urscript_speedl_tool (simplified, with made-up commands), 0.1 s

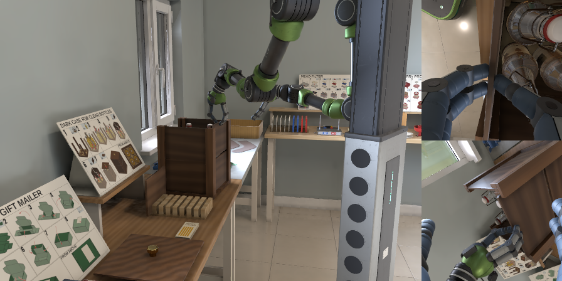R 185 244 1944, -83 51 24, 34 79 -50, 126, tips 0 -75 145, 12 74 146, -12 74 146. L 35 316 1859, 9 100 -4, -94 10 34, 1, tips 0 9 144, 12 -9 146, -12 -9 146. Base. Camera 1414, 0 21 98, 100 1 0

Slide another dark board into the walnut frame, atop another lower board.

right: speedl(in_tool([0.000, 0.000, 0.000, 0.00, 0.00, 0.00]), a=5)
right: rq_move(0)
right: set_thumb([0.000, 0.000, 0.000])
right: set_index([0.000, 0.000, 0.000])
right: set_middle([0.000, 0.000, 0.000])
left: speedl(in_tool([-0.001, -0.004, 0.014, 0.00, 0.00, 0.00]), a=5)
left: rq_move(255)
left: set_thumb([0.000, 0.002, 0.011])
left: set_index([0.000, 0.000, 0.000])
left: set_middle([0.000, 0.018, -0.017])
set_base([0.000, 0.000, 0.00])
